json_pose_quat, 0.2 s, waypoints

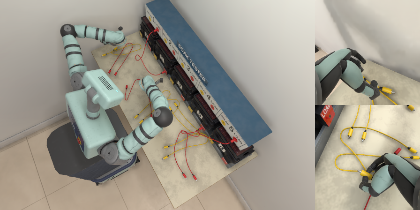R 503 43 58, 42 49 -76, -23 -76 -61, 1, tips 15 29 90, 16 47 91, 5 38 53. L 396 517 95, 22 38 -90, 87 -49 0, 34, tips 13 -8 92, 13 -71 93, 6 -37 62. Base. Camera 207 -456 1265, 20 32 -93, 87 -49 2
{"right": {"position": [0.503, 0.043, 0.058], "rotation": [0.298, -0.922, 0.178, -0.171], "gripper": 0.001, "thumb": [0.015, 0.029, 0.090], "index": [0.016, 0.047, 0.091], "middle": [0.005, 0.038, 0.053]}, "left": {"position": [0.396, 0.517, 0.095], "rotation": [0.112, -0.842, -0.490, -0.195], "gripper": 0.034, "thumb": [0.013, -0.008, 0.092], "index": [0.013, -0.071, 0.093], "middle": [0.006, -0.037, 0.062]}, "base": [0.000, 0.000, 0.000]}

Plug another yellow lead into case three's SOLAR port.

{"right": {"position": [0.521, 0.057, 0.056], "rotation": [0.299, -0.934, 0.078, -0.180], "gripper": 0.000, "thumb": [0.018, 0.050, 0.076], "index": [0.021, 0.026, 0.074]}, "left": {"thumb": [0.012, -0.008, 0.093]}}
